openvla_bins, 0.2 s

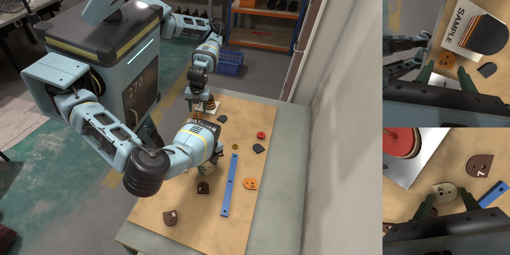R 68 156 946, 4 68 73, 84 -42 35, 66. L 32 -88 1148, 3 68 73, 98 12 -16, 58. Base. Camera 840, -4 -68 -73

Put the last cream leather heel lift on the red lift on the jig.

128 134 134 128 128 128 152 128 128 128 128 128 128 134 128 128 128
